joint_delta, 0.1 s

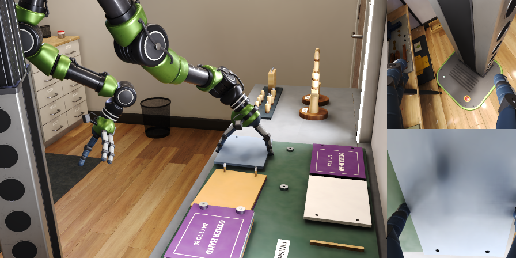R joints -36 25 43 -49 -57 -91, 554 26 31, 6 -3 -100, -87 49 -7, 126, tips 0 -71 145, 12 92 135, -12 92 135. L joints -1 -31 92 0 -101 -73, 79 135 17, -36 -62 -70, -58 74 -35, 126, tips 0 75 145, 12 -74 147, -12 -74 147. Torso joints 818. Base. Camera 135 -1176 612, 19 91 -37, 98 -22 -4

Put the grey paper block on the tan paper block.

R501496513512494488500t500517504i500494504m500495504 L500500501500500500500 B500500500
